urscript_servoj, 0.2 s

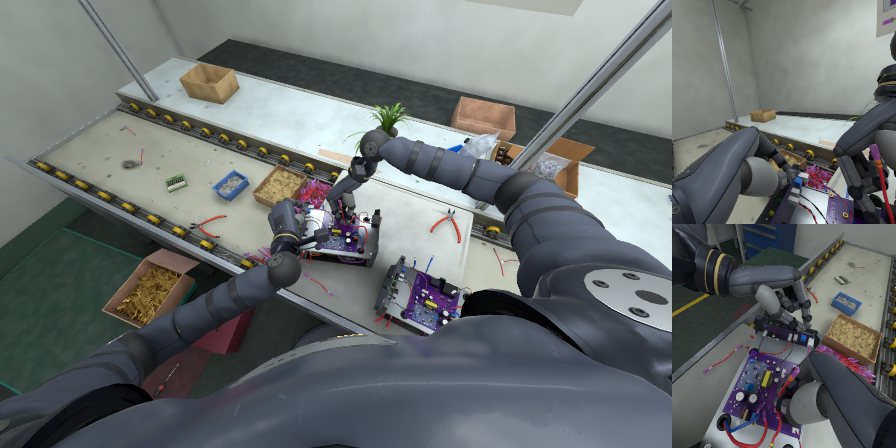R joints 55 40 -70 94 90 -74 -7, 437 -116 178, -50 -7 -86, 41 86 -31, 0, tips 15 39 124, 16 55 126, 7 45 63, -10 43 56, -22 42 51. L joints 23 25 -70 117 -38 -71 107, 482 -3 208, 57 -41 -71, -82 -34 -46, 0, tips 17 -44 124, 16 -54 126, 7 -45 65, -10 -42 58, -21 -41 53. Torso joints 761. Base. Head -13 60. Camera 114 -15 731, 49 -11 -86, -23 -97 0
servoj([0.9587, 0.7024, -1.2157, 1.6447, 1.5622, -1.2907, -0.1302]) # right
rq_move(255) # right
set_thumb([0.015, 0.039, 0.124]) # right
set_index([0.016, 0.055, 0.126]) # right
set_middle([0.007, 0.045, 0.063]) # right
set_ring([-0.010, 0.043, 0.056]) # right
set_little([-0.022, 0.042, 0.051]) # right
servoj([0.3994, 0.4439, -1.2232, 2.0436, -0.6580, -1.2477, 1.8700]) # left
rq_move(255) # left
set_thumb([0.017, -0.044, 0.124]) # left
set_index([0.016, -0.054, 0.126]) # left
set_middle([0.007, -0.045, 0.065]) # left
set_ring([-0.010, -0.042, 0.058]) # left
set_little([-0.021, -0.041, 0.053]) # left
set_torso([0.761])
set_base([0.000, 0.000, 0.0000])
set_head([-0.2288, 1.0409])

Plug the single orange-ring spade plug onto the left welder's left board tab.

servoj([0.9590, 0.7027, -1.2166, 1.6481, 1.5571, -1.2903, -0.1266]) # right
set_thumb([0.015, 0.038, 0.124]) # right
set_index([0.016, 0.055, 0.125]) # right
set_middle([0.007, 0.044, 0.069]) # right
set_ring([-0.010, 0.042, 0.061]) # right
set_little([-0.021, 0.040, 0.056]) # right
servoj([0.4004, 0.4447, -1.2222, 2.0380, -0.6558, -1.2463, 1.8707]) # left
rq_move(254) # left
set_thumb([0.016, -0.049, 0.122]) # left
set_index([0.018, -0.047, 0.123]) # left
set_middle([0.007, -0.044, 0.066]) # left
set_base([0.000, 0.000, 0.0006])
